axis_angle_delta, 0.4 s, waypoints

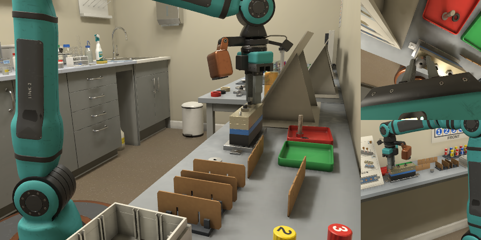R 477 432 97, 0 0 -100, 89 -46 0, 26. Camera 952 -252 244, -73 64 -24, 67 74 -4

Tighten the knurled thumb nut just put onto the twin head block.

position: 0.0 -0.1 0.0; rotation: 0.06 -0.02 -1.00 3.8; gripper: 2.0
